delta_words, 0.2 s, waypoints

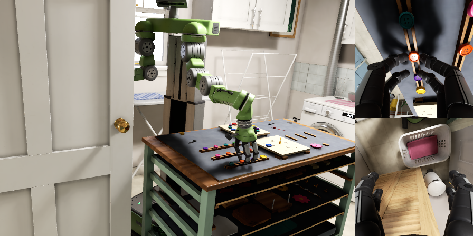R -574 418 1748, 0 100 0, 34 0 -94, 126, tips 18 -74 147, 18 74 147, -18 74 147, -18 -74 147. L 319 487 1154, 18 98 6, -34 0 94, 18, tips 18 17 147, 18 -18 147, -18 -16 146, -18 15 146. Base. Camera 522, 2 27 96, 100 -6 0

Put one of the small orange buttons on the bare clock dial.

R right 0t500500500i500500500m500500500r500500500 L down 1 close 18t500487495i500517493m500516494r500485494 B500500500
